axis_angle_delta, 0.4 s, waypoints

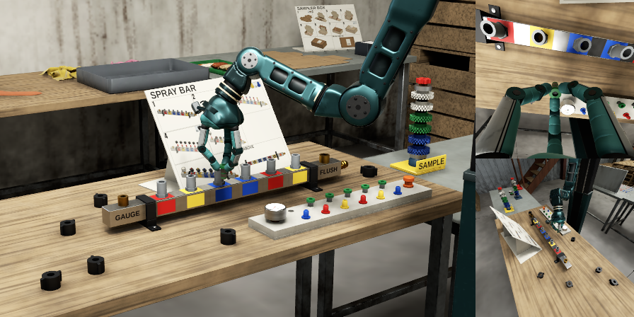R 485 166 138, -1 0 -100, -62 -78 1, 15, tips 0 -15 152, 14 8 152, -15 8 152. Base. Camera -575 1468 647, 59 -76 -28, -79 -62 0

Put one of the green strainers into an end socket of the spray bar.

position: 7.9 6.2 1.0; rotation: 0.01 -0.11 -0.99 6.6; gripper: 0.0; thumb: 0.0 0.7 -0.3; index: -1.0 -0.5 -0.5; middle: 0.9 -0.6 -0.5
base: 0.0 0.0 0.0
